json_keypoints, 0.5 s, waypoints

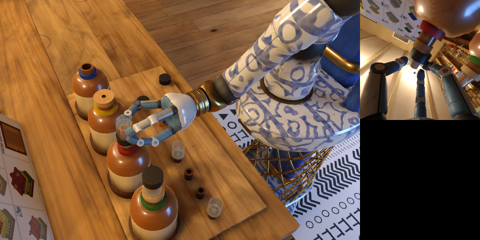R 595 57 227, 100 7 0, -7 100 1, 25, tips 0 -36 148, 10 8 148, -10 8 147. Base. Camera 718 446 744, -34 -55 -76, -88 47 5
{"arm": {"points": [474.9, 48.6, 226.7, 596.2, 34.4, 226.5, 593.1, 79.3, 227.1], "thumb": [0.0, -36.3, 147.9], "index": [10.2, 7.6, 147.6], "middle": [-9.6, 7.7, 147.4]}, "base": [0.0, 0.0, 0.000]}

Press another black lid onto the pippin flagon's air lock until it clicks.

{"arm": {"points": [475.0, 48.8, 239.5, 595.8, 42.1, 239.3, 593.7, 71.9, 239.7], "thumb": [0.0, -24.4, 144.7], "index": [9.2, 0.7, 146.0], "middle": [-7.4, 0.3, 145.2]}}
